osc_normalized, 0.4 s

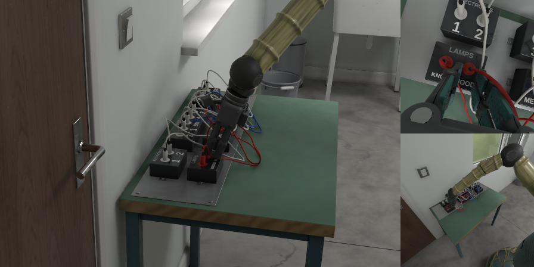R 883 12 73, 32 -3 -95, -14 -99 -2, 28. Camera 845 1581 802, 5 -91 -40, -100 -6 2

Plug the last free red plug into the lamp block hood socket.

[-0.068, 0.013, 0.419, 0.000, 0.000, 0.000, 0.50]
